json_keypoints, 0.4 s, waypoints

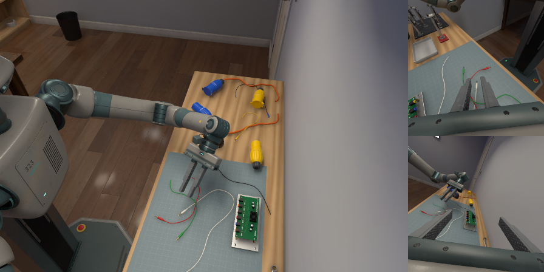R 666 -306 1071, 27 94 -18, 94 -22 25, 128. L 551 69 922, -37 -63 -68, -85 53 -2, 26. Camera 654 -535 1852, -5 69 -72, 100 8 1
{"right": {"points": [633.3, -419.5, 1093.5, 596.0, -289.6, 1053.1, 735.6, -322.6, 1089.7]}, "left": {"points": [596.1, 144.0, 1004.4, 531.6, 80.9, 921.9, 570.9, 56.5, 922.9]}}

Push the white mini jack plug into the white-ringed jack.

{"right": {"points": [633.1, -419.8, 1093.5, 595.9, -290.0, 1053.1, 735.4, -322.9, 1089.8]}, "left": {"points": [604.4, 109.8, 961.5, 530.2, 60.8, 877.7, 564.8, 30.2, 877.6]}}
